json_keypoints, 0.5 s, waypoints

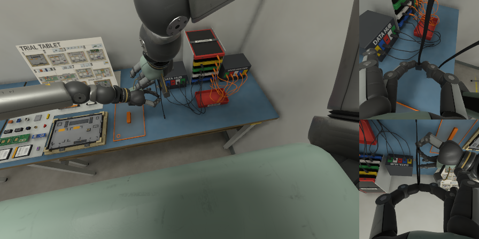R 493 6 328, 54 12 -83, -22 97 0, 0, tips 0 -9 130, 23 78 145, 0 6 132, -23 77 145. L 530 20 156, 23 -79 -57, -96 -28 0, 8, tips 0 14 143, 23 -89 140, 0 -12 146, -23 -89 140. Base. Camera 119 -10 661, 47 -9 -88, -19 -98 0
{"right": {"points": [428.3, -9.0, 428.1, 495.5, -4.1, 328.2, 491.0, 15.4, 328.2], "thumb": [0.0, -8.6, 129.6], "index": [23.0, 77.6, 145.0], "middle": [0.0, 5.6, 131.6], "ring": [-23.0, 77.5, 144.8]}, "left": {"points": [502.4, 114.7, 224.4, 516.8, 16.4, 155.6, 543.9, 24.4, 155.7], "thumb": [0.0, 13.6, 143.1], "index": [23.0, -88.8, 140.0], "middle": [0.0, -12.3, 145.8], "ring": [-23.0, -88.7, 140.2]}, "base": [0.0, 0.0, 0.000]}

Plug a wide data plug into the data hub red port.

{"right": {"points": [461.6, -94.0, 388.9, 533.1, -64.9, 296.5, 523.5, -47.3, 296.8], "thumb": [0.0, -2.4, 125.8], "index": [23.0, 77.4, 145.0], "middle": [0.0, -4.4, 125.5], "ring": [-23.0, 77.6, 144.7]}, "left": {"points": [503.8, 109.5, 235.9, 520.6, 17.3, 160.3, 539.7, 23.0, 160.2], "thumb": [0.0, -21.7, 119.7], "index": [23.0, -83.3, 142.5], "middle": [0.0, 38.6, 100.4], "ring": [-23.0, -87.9, 140.2]}, "base": [0.1, 0.0, 0.000]}
